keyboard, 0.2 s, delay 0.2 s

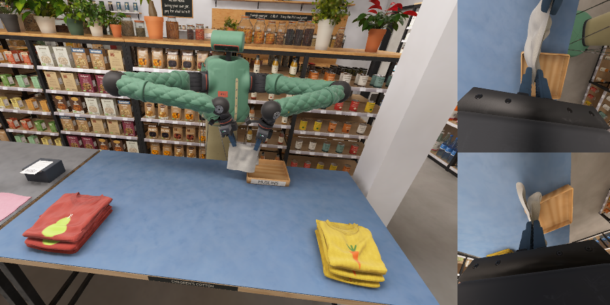R 52 495 979, 37 93 3, 23 -12 96, 3. L 162 496 952, -18 97 16, 23 -12 97, 9. Base. Camera 711, 2 49 87, 100 -5 0

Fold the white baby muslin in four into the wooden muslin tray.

R> d17 w11 q1 z2 L> d18 w13 q1 x4
